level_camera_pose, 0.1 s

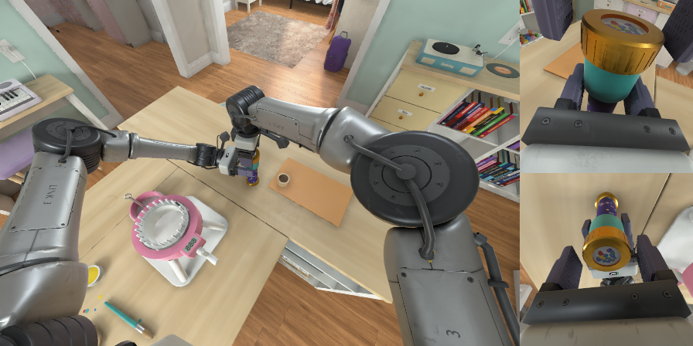R -30 440 344, 0 100 0, -22 0 -97, 74. L -28 510 343, 97 6 -23, -23 0 -97, 51. Camera 620, 0 85 52, 100 0 0
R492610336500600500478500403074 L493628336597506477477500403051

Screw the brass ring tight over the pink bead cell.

R493603336498600504478503403074 L493628336597505477477500403078
